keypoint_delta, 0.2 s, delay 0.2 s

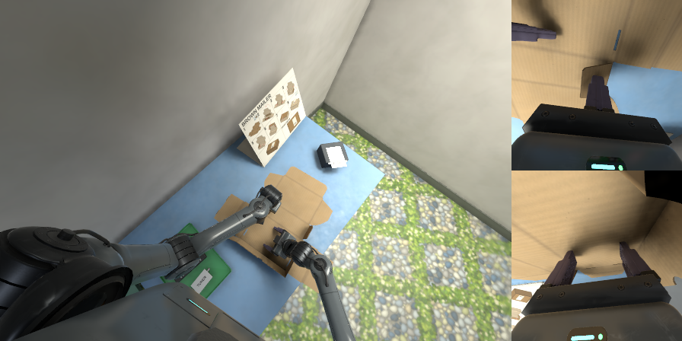R 75 954 37, -46 83 31, -56 0 -83, 80. L 57 922 176, 0 100 0, -83 0 56, 0. Base. Camera 1775, 0 93 36, 100 0 0

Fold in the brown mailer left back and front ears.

R500515495506504500501503493 L507524493497500502505500497 B500500500
